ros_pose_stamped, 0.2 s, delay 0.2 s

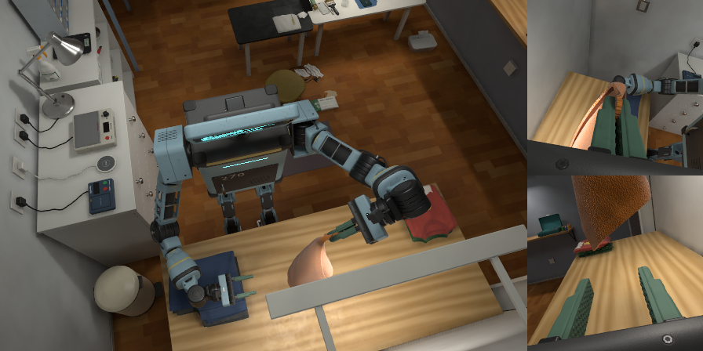R 480 -69 1006, 3 100 -3, 100 -3 1, 49. L 494 162 1525, 8 -84 -53, -100 -10 0, 3. Base. Camera 704 -69 2414, -43 10 -90, 23 97 -1
right_pose: {position: {x: 0.4804, y: -0.0694, z: 1.0063}, orientation: {x: -0.514, y: -0.503, z: -0.500, w: 0.483}}
right_gripper: {position: 0.0490}
left_pose: {position: {x: 0.4943, y: 0.1617, z: 1.5246}, orientation: {x: 0.648, y: -0.588, z: 0.358, w: 0.325}}
left_gripper: {position: 0.0029}
base: {forward: 0.0000, left: 0.0000, turn_left: 0.000}

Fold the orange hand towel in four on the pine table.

right_pose: {position: {x: 0.4805, y: -0.0694, z: 1.0066}, orientation: {x: -0.514, y: -0.503, z: -0.500, w: 0.483}}
left_pose: {position: {x: 0.4942, y: 0.1618, z: 1.5248}, orientation: {x: 0.648, y: -0.588, z: 0.359, w: 0.326}}
left_gripper: {position: 0.0004}
base: {forward: 0.0001, left: -0.0001, turn_left: 0.000}
